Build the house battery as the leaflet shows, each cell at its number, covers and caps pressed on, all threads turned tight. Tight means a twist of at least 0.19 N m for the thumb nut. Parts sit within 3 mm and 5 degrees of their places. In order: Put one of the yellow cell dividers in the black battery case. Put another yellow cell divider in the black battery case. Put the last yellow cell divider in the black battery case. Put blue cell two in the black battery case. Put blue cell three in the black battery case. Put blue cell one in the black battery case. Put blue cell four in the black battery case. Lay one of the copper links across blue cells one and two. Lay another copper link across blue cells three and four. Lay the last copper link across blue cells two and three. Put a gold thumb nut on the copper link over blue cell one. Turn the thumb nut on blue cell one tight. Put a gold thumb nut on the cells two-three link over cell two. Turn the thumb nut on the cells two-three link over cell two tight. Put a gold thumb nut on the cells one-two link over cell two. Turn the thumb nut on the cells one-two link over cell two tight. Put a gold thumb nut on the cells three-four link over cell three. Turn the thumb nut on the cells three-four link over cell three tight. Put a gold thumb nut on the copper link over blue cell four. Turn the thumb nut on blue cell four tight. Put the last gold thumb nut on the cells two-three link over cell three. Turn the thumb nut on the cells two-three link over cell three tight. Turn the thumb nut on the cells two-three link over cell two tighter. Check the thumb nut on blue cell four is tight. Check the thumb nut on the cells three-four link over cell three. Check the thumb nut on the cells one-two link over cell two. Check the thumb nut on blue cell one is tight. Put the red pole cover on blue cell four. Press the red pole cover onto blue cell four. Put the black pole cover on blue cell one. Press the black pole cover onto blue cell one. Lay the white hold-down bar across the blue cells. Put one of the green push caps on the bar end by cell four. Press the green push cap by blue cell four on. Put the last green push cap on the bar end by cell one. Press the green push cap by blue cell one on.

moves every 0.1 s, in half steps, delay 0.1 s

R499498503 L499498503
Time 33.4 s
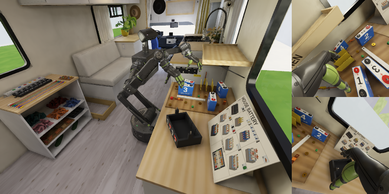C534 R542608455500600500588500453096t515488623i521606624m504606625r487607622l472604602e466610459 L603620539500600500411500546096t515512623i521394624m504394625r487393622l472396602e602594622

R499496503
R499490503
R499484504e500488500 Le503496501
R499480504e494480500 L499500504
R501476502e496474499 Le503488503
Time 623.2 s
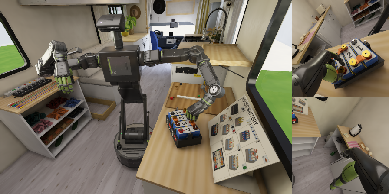C534 R388581417500600500531500405096t515488623i521606624m504606625r487607622l472604602e322572468 L564643403501600501599499515009t503470624i527436625m507456569r490460562l479460556e577563468

L499496503t511504500i489496500
Lt510502500i491499500
Lt506495499i495505499
Lt503487497i500514497
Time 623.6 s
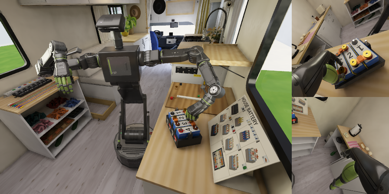C534 R388581418500600500531500405096t515488623i521606624m504606625r487607622l472604602e322572468 L564643403501600501599499515014t514473624i516432625m507456569r490460562l479460556e577563468

Lt502482495i502518495
Lt498484495i503518495
hold
hold
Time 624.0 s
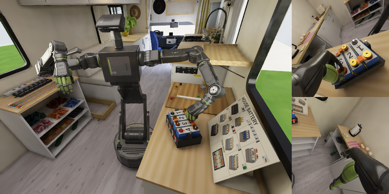C534 R388581417500600500531500405096t515488623i521606624m504606625r487607622l472604602e322572468 L564643403501600501599499515008t514469624i516436625m507456569r490460562l479460556e577563468

Lt498484496
Lt498483495i503517494
hold
hold
Lt499483495
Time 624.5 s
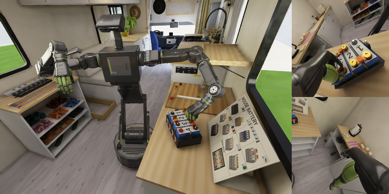C534 R388581418500600500531500405096t515488623i521606624m504606625r487607622l472604602e322572468 L564643403501600501599499516007t513469624i519438625m507456569r490460562l479460556e577563469

Li501516494
Lt496500500i503499500
Lt494503500i503496500
Lt494504500
Lt498503499i500496500
Lt503503500i497497501
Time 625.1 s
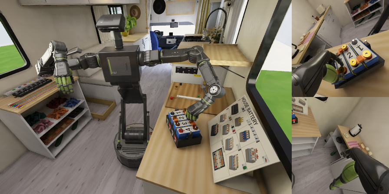C534 R388581417500600500531500405096t515488623i521606624m504606625r487607622l472604602e322572468 L564643403501600501599499516012t507472624i522434625m507456569r490460562l479460556e577563468

Lt506502500i494498500
Lt507502500i494499500
Lt504497499i496503499
Lt503490498i500510498
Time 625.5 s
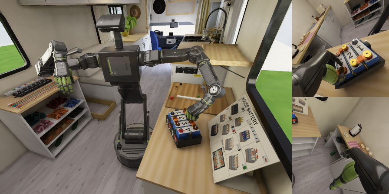C534 R388581418500600500531500405096t515488623i521606624m504606625r487607622l472604602e322572468 L564643403501600501599499515015t514474624i516432625m507456569r490460562l479460556e577563468

Lt502483496i502517496
Lt498483496i503518495
hold
hold
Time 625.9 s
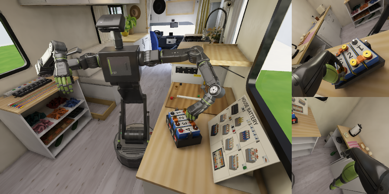C534 R388581417500600500531500405096t515488623i521606624m504606625r487607622l472604602e322572468 L564643403501600501599499515008t515469623i516436625m507456569r490460562l479460556e577563468

L499498503
hold
hold
Lt499484496i502517495
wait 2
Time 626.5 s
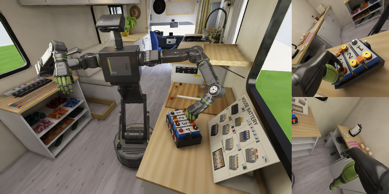C534 R388581418500600500531500405096t515488623i521606624m504606625r487607622l472604602e322572468 L564643403501600501599499516008t513469624i517437625m507456569r490460562l479460556e577563469

Lt499500500i501500500
Lt498503500i501497500
Lt497505500i501495500
Lt498504500
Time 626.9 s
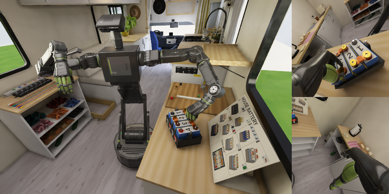C534 R388581417500600500531500405096t515488623i521606624m504606625r487607622l472604602e322572468 L564643403501600501599499515012t512472624i519435625m507456569r490460562l479460556e577563469

Lt501502500i499497500
Lt503501500i497498500
Lt504501500
Lt503499499i498502499
